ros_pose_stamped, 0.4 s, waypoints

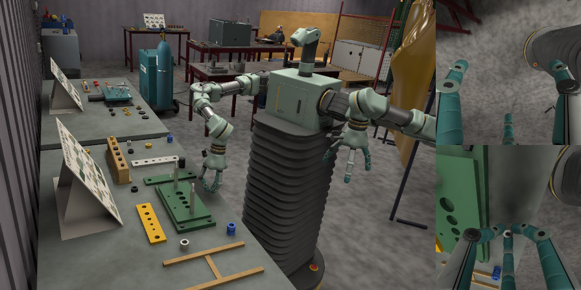R 554 15 44, 18 6 -98, -76 65 -10, 13, tips 0 -15 146, 12 7 146, -12 7 146. L 290 404 228, 0 0 -100, 0 -100 0, 142, tips 0 82 147, 71 -41 147, -71 -41 147. Base. Camera 1339 861 753, -63 -66 -41, -74 66 7
right_pose: {position: {x: 0.5535, y: 0.0146, z: 0.0437}, orientation: {x: -0.421, y: 0.902, z: -0.010, w: 0.096}}
right_gripper: {position: 0.0126}
right_thumb: {thumb_x: 0.0000, thumb_y: -0.0147, thumb_z: 0.1461}
right_index: {index_x: 0.0124, index_y: 0.0068, index_z: 0.1461}
right_middle: {middle_x: -0.0123, middle_y: 0.0070, middle_z: 0.1460}
left_pose: {position: {x: 0.2905, y: 0.4040, z: 0.2278}, orientation: {x: 1.000, y: 0.001, z: 0.000, w: 0.002}}
left_gripper: {position: 0.1421}
left_thumb: {thumb_x: 0.0000, thumb_y: 0.0820, thumb_z: 0.1466}
left_index: {index_x: 0.0711, index_y: -0.0410, index_z: 0.1465}
left_middle: {middle_x: -0.0711, middle_y: -0.0410, middle_z: 0.1465}
base: {forward: 0.0000, left: 0.0000, turn_left: 0.000}

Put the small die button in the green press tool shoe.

right_pose: {position: {x: 0.4676, y: -0.1237, z: 0.0841}, orientation: {x: -0.421, y: 0.902, z: -0.010, w: 0.096}}
right_gripper: {position: 0.0003}
right_thumb: {thumb_x: 0.0000, thumb_y: -0.0063, thumb_z: 0.1424}
right_index: {index_x: 0.0005, index_y: 0.0007, index_z: 0.1400}
right_middle: {middle_x: -0.0013, middle_y: 0.0002, middle_z: 0.1402}
left_pose: {position: {x: 0.2900, y: 0.4029, z: 0.2284}, orientation: {x: 1.000, y: 0.001, z: 0.000, w: 0.001}}
